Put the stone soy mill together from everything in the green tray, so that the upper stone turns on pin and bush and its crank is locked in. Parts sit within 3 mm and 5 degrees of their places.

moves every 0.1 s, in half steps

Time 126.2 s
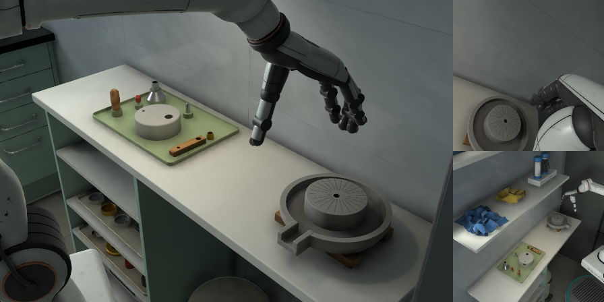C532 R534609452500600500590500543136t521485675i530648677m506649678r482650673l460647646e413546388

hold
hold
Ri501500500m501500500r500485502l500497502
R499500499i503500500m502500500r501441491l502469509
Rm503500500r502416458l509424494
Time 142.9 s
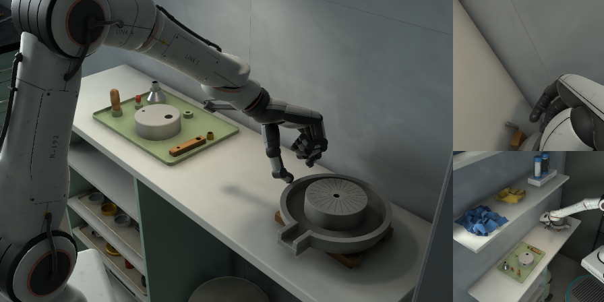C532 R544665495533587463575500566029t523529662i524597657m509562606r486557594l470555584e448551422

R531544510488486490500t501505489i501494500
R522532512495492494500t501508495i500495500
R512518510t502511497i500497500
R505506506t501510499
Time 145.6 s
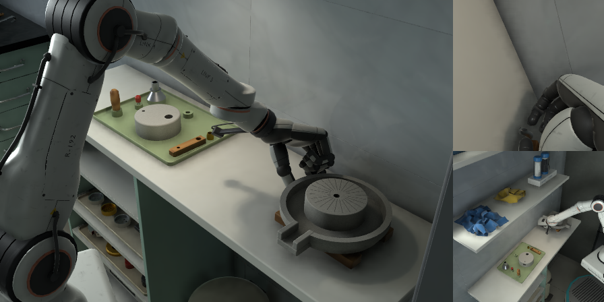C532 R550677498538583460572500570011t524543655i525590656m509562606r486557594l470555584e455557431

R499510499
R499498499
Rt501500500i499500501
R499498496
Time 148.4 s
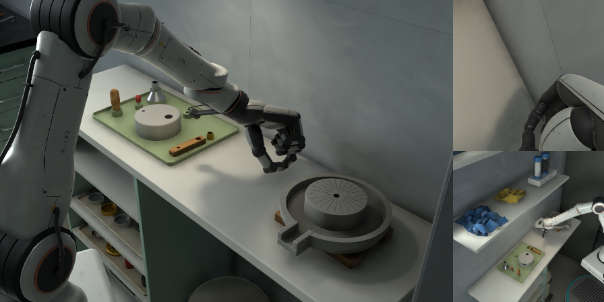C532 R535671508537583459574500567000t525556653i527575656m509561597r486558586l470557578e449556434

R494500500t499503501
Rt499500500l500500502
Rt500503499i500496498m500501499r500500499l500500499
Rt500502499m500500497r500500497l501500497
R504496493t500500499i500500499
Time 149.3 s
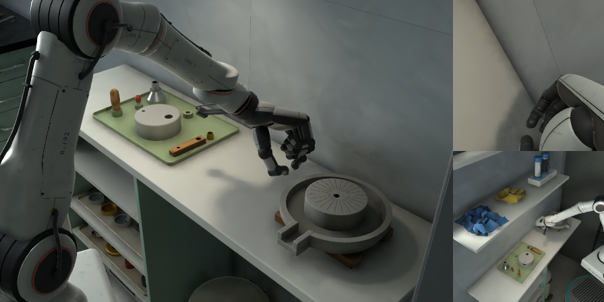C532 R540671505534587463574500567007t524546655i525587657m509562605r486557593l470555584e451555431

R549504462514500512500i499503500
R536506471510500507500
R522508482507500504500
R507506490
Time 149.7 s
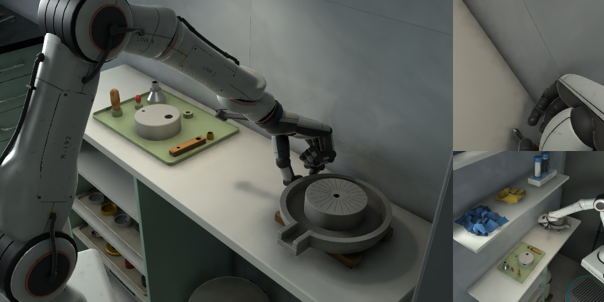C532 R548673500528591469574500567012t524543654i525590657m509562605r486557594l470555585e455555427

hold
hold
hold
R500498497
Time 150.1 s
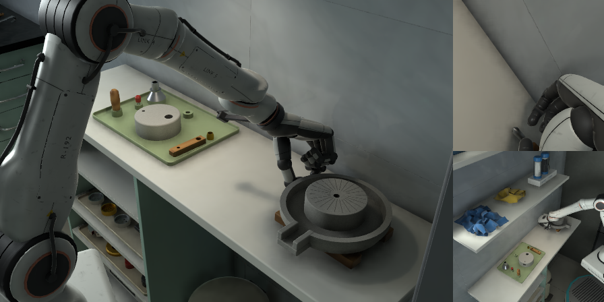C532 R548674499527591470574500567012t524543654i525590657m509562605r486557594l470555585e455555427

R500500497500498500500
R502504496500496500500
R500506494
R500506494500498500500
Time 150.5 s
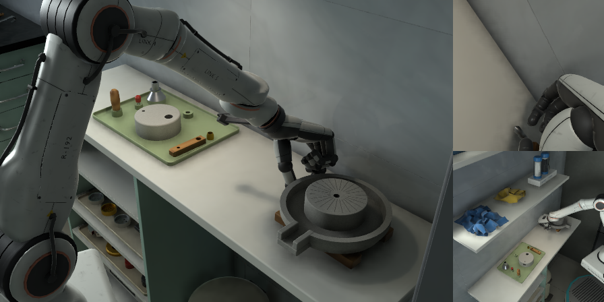C532 R549675499528591470573500568012t524543654i525590657m509562605r486557594l470555585e455555427

R499506496501498499500
R499506496
R499506499
R499508499500500500500
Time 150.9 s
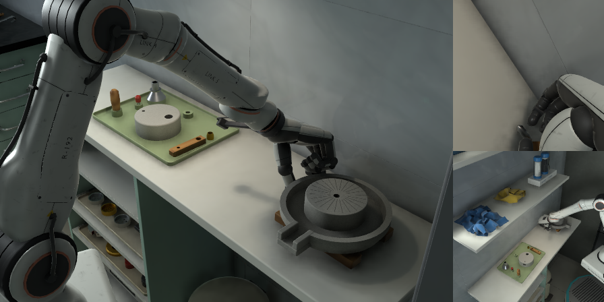C532 R549676498529591471572499569012t524543654i525590657m509562605r486557594l470555585e456555427

R499508499
R500508497
R499498499
R497496497
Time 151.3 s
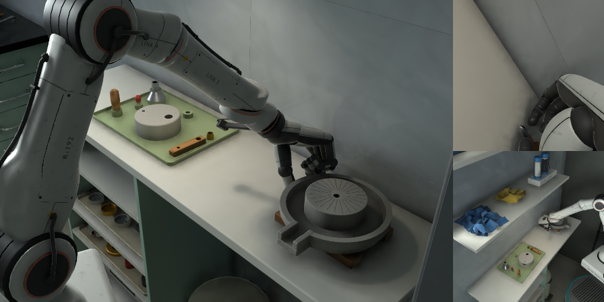C532 R549677499529591471572500569012t524543654i525590657m509562605r486557594l470555585e456555428

hold
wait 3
Rt500505500i500497500
Rt500507500i500495500
hold
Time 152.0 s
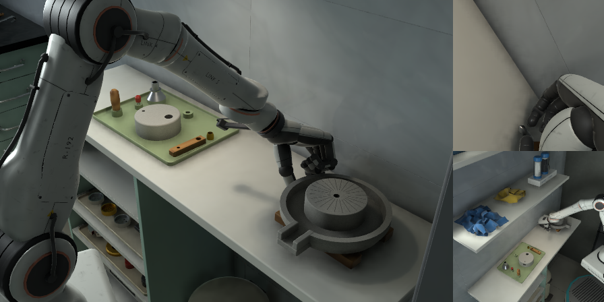C532 R549677499529591471572500569007t524547654i525588657m509562605r486557594l470555585e456555428

Ri501495500
Ri500495500
Rt500501500i500495500
Rt500502500i500495500
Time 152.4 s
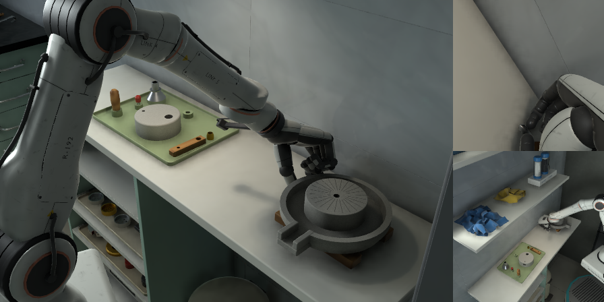C532 R549677499529591471572500569000t524550654i525582657m509562605r486557594l470555585e456555428

Rt500503500i501495500
Rt500504500i500495500
Rt500504500i500495500
Rt500501499i500498499r500500499l500500499
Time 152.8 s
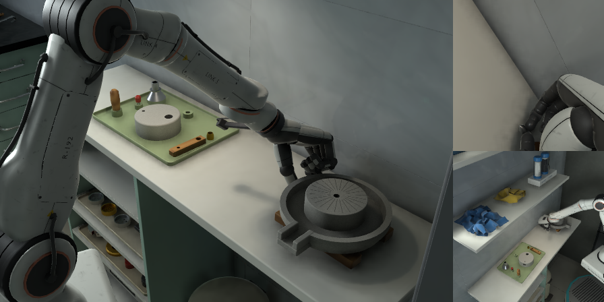C532 R549677499529591471572500569000t524552655i526579658m509562605r486557594l470555585e456555428

Rt501502498i501497497m500500496r500500496l501500496
hold
R500500497t501503499i501496499m500500495r500500496l501501496
Ri500497499m500500495r500500496l500501497
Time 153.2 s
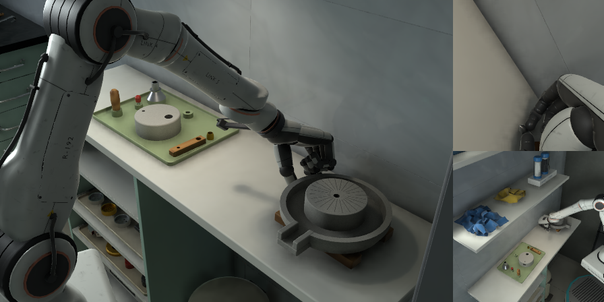C532 R549677499529591471572500569000t524551654i526579657m509562600r486557589l470556580e456555428

Rr500501497l500501497
Ri500497499m500500497r500501497l500501498
Rt501504499r499502498
Rm500500498r499502498l500501499
R500498497t501505498i501496498m500501498r499502498l500501498
R500496497m500501497r500501497
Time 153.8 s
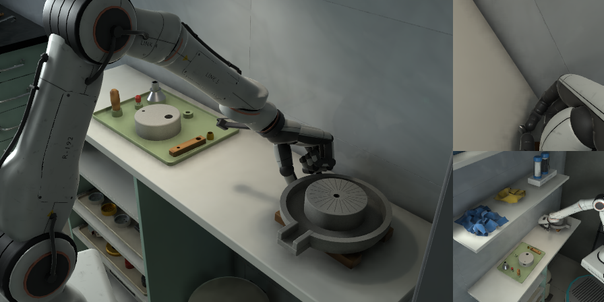C532 R549677499529591470572500569000t524552655i526579657m509563595r486559585l469558577e456555428

R499492496m500501497r500501497l501500498
R499488496t500504499i500497499
R499486499m500499501r500500501l501500501
R494488503m500499503
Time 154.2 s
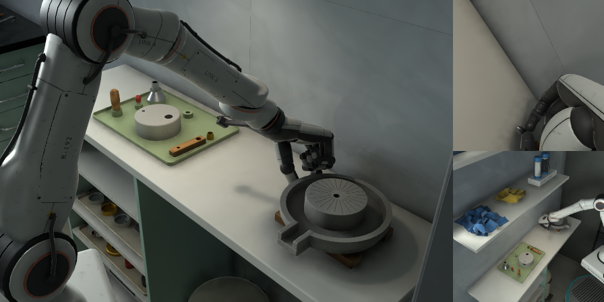C532 R549675499529591471572500569000t524554654i526577657m509563593r486559583l470558576e455555427

R487492507i501497499r500499502l500499502
R477494513m500500502
R468496522r500500501
R459496527t501501499i500498499
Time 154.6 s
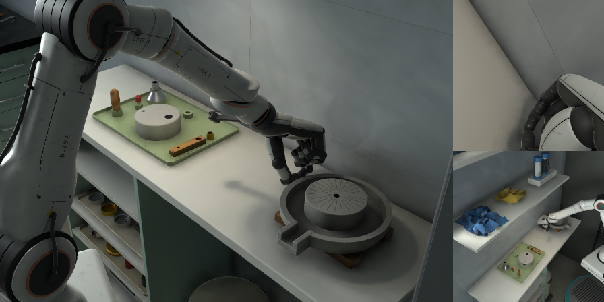C532 R543674503529591471572499569000t524555654i527575656m509562596r486559585l469557577e453554428

R471498519t501502499l501500500
Ri500498499m500500499r500500499l501501499
Rt500502499i500498499m500501498r500501498l501501498
R500498497t500502500m500501497r499501497
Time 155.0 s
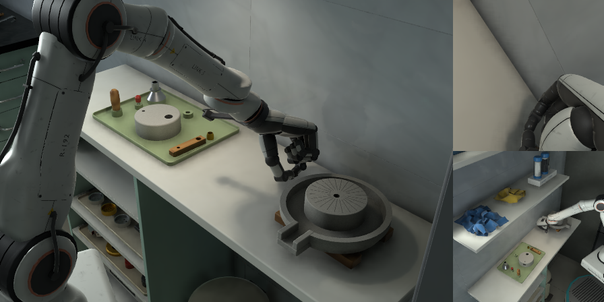C532 R541674504529591470572500569000t525556653i527574656m509563594r486559584l470558576e452554428

Rt500501500i500499500m500500499r499500499
R504494493501500499500t500499500i500501500m500499502r500499501l501500501
R510492488t500496501i499506501m500499507r500500504l500500504
R522492480504498496500t500493501i499510501r500499506l500499505
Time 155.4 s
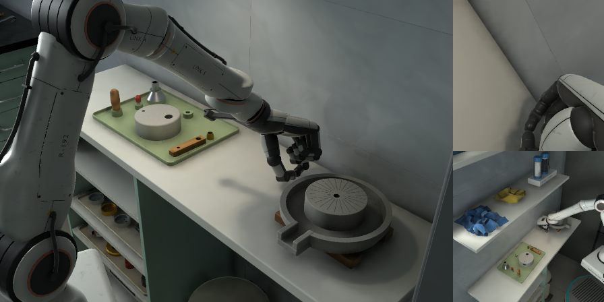C532 R542674503530591471572498569000t525554654i526578656m509562598r486559586l469558578e452554428

R532496473507498493500t500493501i499509501l500499505
R529500473506498495500m499500503r500500503
R522502480504498496500m499500503r500500503l500500502
R510502488m500500503r500500503l501500502
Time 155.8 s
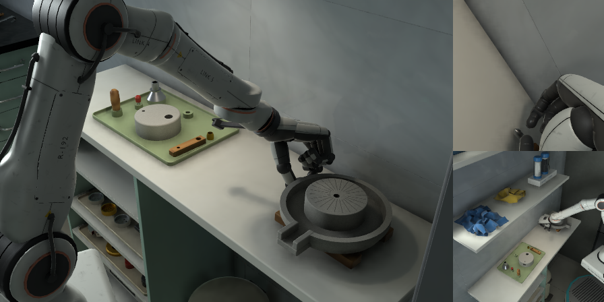C532 R548674499533591475571493570004t524548655i526585657m509562602r486558591l469557582e453554425

Rm500500503
Rm500500503r500499502l501499501
Rl500499501
hold
R499500496
R500504494l501500501
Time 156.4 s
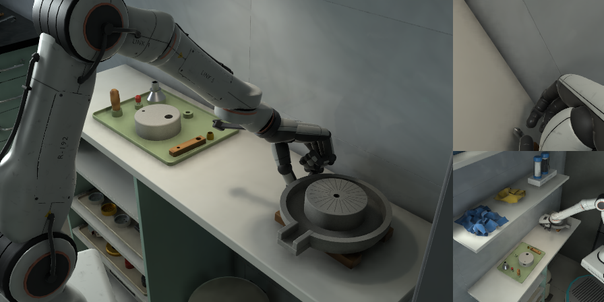C532 R549674499533591475571493570004t524548655i526585657m509562605r486557593l469556584e454554425

R500508494
R499508496
R497506497
R499506499
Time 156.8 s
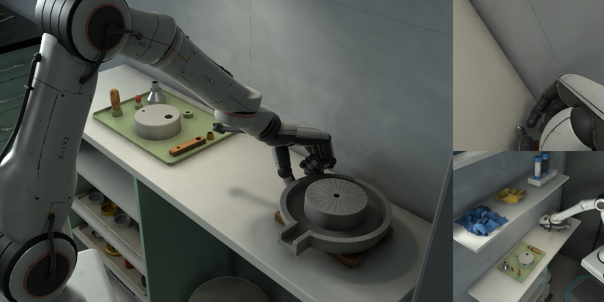C532 R549676498533591475571493570004t524548655i526586657m509562605r486557594l470556585e454554426

R500508497
R500508497
R500498497
hold
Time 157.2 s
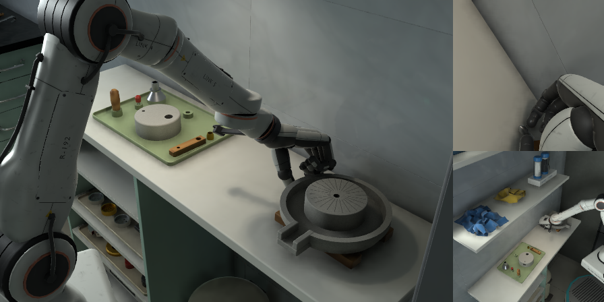C532 R549677498533591475571493570004t524548654i526586657m509562605r486557594l470556585e455554426

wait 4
R497498497
hold
R499500499
hold
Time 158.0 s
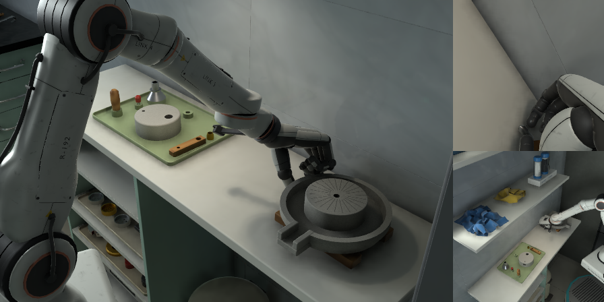C532 R549677498533591475571493570004t524548654i526586657m509562605r486557594l470556585e455554426

R500502497t500499500
hold
Ri500499499
Rt500504501i500495500
hold
Ri500495500
Rt501503500i501495500
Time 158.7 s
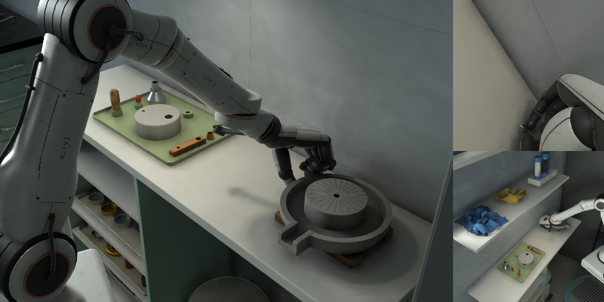C532 R549677498533591475571493570000t524552655i526581657m509562605r486557594l470556585e455554426

Rt501503500i501495500
R497500497t501499500i500499500
Rt501501499i500498499m500500499r500500499l500500499
Rt500503498i500497498m500500496r500500496l500500496
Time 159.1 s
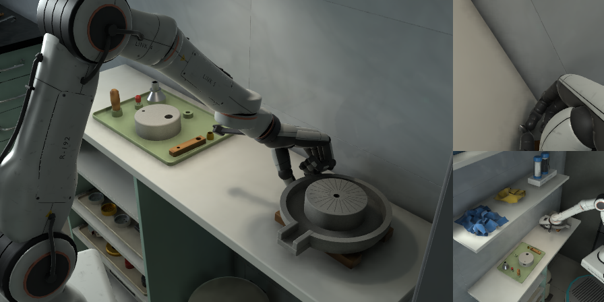C532 R549677498533591475571493570000t524552655i526580657m509562605r486557593l470556585e455554426

Rm500499495l501500496
R500500497i501496498m500500495r500500496l501501496
Rm500500495r500500496l501501496
Rm500500496r500500496
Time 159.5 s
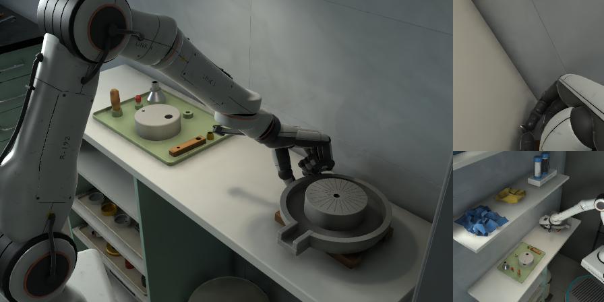C532 R549677498533591475571493570000t524552655i526579657m509562599r486557588l470557579e455554426

Rm500500496r500501496l500501497
Rm500500496r500501496l500501497
hold
R497500500m500501497r499501497l500501498
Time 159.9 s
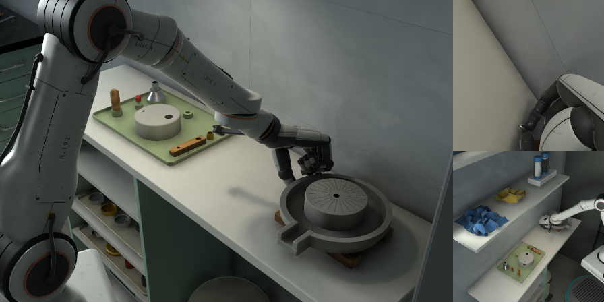C532 R549677498533591475571493570000t524552655i526579657m509562594r486558584l469558576e455554426

R493502504
R486502508t501504498m500501498r499502499
R480500513
R474500519
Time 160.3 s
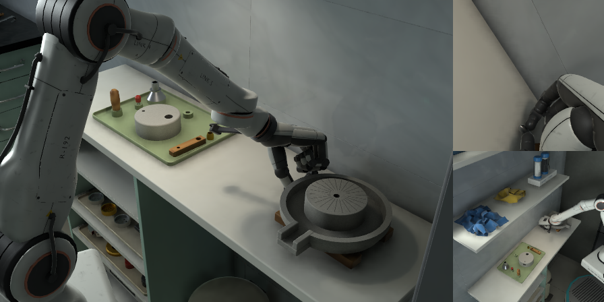C532 R547677500533591475571493570000t524552654i526579656m509563592r485559582l469559574e454554427

R468502524
R465502524
R464500526
R465502524
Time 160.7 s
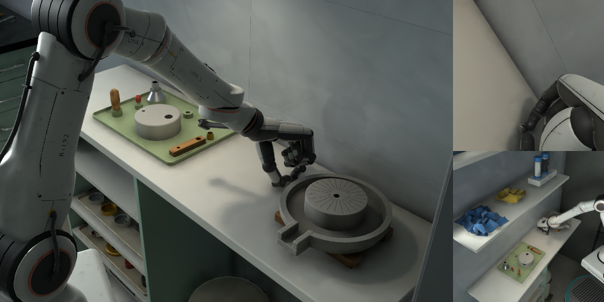C532 R539677506533591475571493570000t524552654i526579656m509563591r485560582l469559574e452554429

R465502527
R465500527
R465500527
R465500527
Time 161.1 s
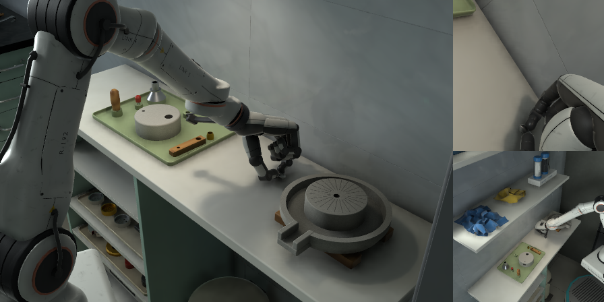C532 R532677512533591475571493570000t524552654i526579656m509563591r485560582l469559574e449555431

R465500527
R465500527
R465500527
R465500524
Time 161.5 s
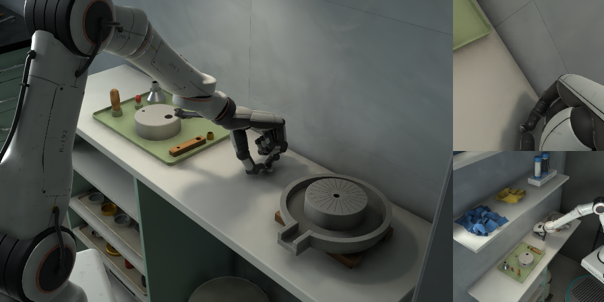C532 R525677518534591475571493570000t524552654i526579656m509563591r485560582l469559574e447556434

R464500526
R468502524
R474500522
R480500513
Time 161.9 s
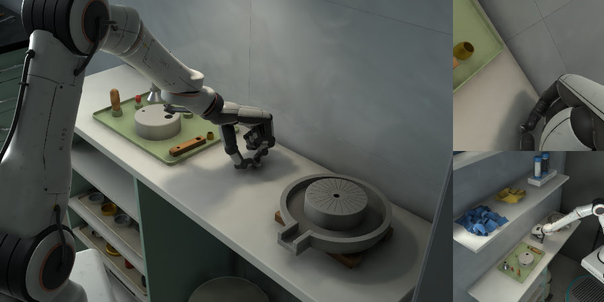C532 R518677524533591475571493570000t524552654i526579656m509563591r485560582l469559574e445557437

R484500509
R491500505
hold
hold
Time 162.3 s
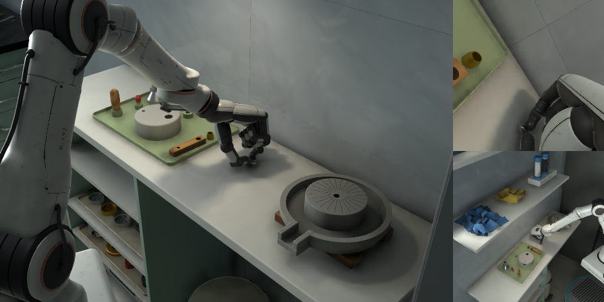C532 R516677526533591475571493570000t524552654i526579656m509563591r485560582l469559574e445557438

R500498497r500501499
Rt500502499i500498499
R499500499t500499500i500501500r500499500
Rr500499500
Rt500498500i500502500
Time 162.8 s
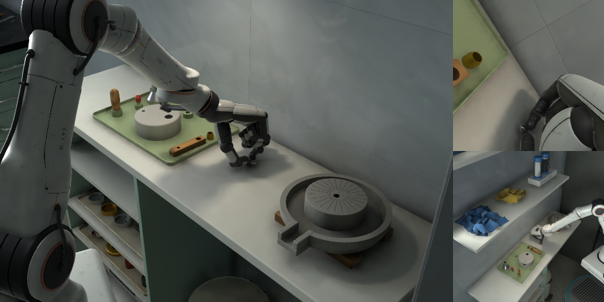C532 R516677526533591475571493570000t524551654i526580656m509563591r486559582l469559574e445557438

Rt500497500i500503500
Rt500496500i499504500
Rt501494500i499507500m500499506r500499503l500499502
Rt501494501i499507501m500500509l500500504
